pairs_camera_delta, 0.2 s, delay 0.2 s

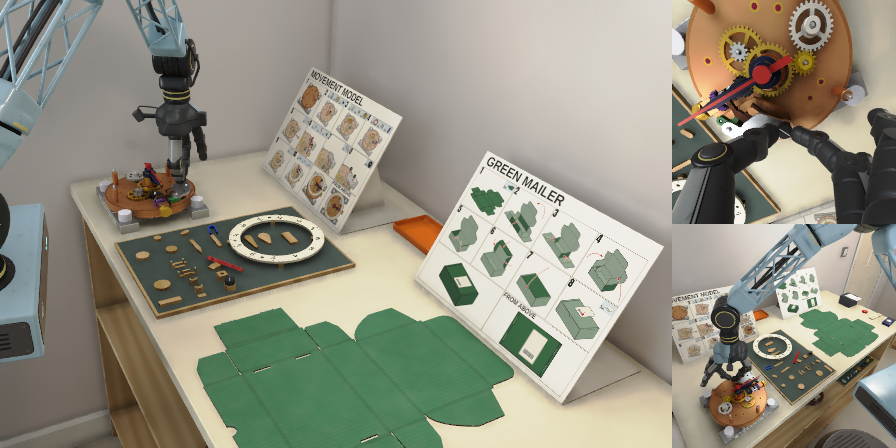R -367 -125 1713, -5 88 48, 4 -48 88, 13, tips 0 -18 175, 30 104 171, 0 18 177, -30 104 171. Base. Camera 804, 5 -88 -47

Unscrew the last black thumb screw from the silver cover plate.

position x=-2 y=+1 z=+0 rotation rx=-1.2 ry=+22.4 rz=+12.3 grip=+3 thumb thumb_x=+0 thumb_y=-1 thumb_z=+0 index index_x=+0 index_y=+3 index_z=-2 middle middle_x=+0 middle_y=+2 middle_z=+0 ring ring_x=+0 ring_y=+3 ring_z=-2 | base forward=+0 left=+0 turn_left=+0.0
